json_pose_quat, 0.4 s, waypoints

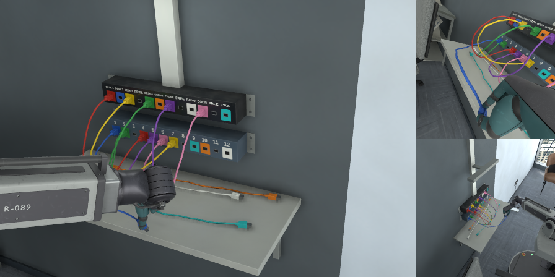R 519 -138 75, -6 21 -98, 79 61 8, 0, tips 15 37 122, 16 61 122, 7 33 70, -8 29 63, -17 31 57. Base. Camera -254 -810 820, 76 45 -46, 49 -87 -5
{"arm": {"position": [0.519, -0.138, 0.075], "rotation": [0.071, -0.434, -0.894, -0.081], "gripper": 0.000, "thumb": [0.015, 0.037, 0.122], "index": [0.016, 0.061, 0.122], "middle": [0.007, 0.033, 0.070], "ring": [-0.008, 0.029, 0.063], "little": [-0.017, 0.031, 0.057]}, "base": [0.000, 0.000, 0.000]}

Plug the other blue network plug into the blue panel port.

{"arm": {"position": [0.510, -0.004, 0.167], "rotation": [0.210, -0.357, -0.909, 0.052], "thumb": [0.018, 0.059, 0.112], "index": [0.019, 0.040, 0.115], "middle": [0.007, 0.033, 0.071]}}
